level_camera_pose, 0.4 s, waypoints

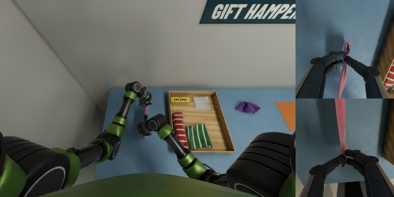R -21 835 210, 0 100 0, 100 0 -2, 0, tips 0 -7 143, 12 8 145, -12 8 145. L -17 836 420, 0 100 1, 100 0 -2, 0, tips 0 7 142, 12 -8 145, -12 -7 145. Base. Head 0 60. Camera 989, 0 87 49, 100 0 0
R495709302500600500600500498000t500500500i500500500m500500500 L496709355500600501600500498000t500500500i500500500m500500500 B500500500 E500500

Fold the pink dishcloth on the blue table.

R501710299500600500600500498000t500505497i500494498m500495498 L502710352500600501600500498000t500495498i500505498m500505498
